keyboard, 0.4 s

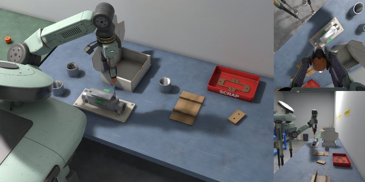R -148 1010 1080, 0 100 -1, -42 1 91, 31. Base. Camera 1249, -3 72 69, 100 5 0

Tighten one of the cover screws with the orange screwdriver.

> r3 s1 q37 x31
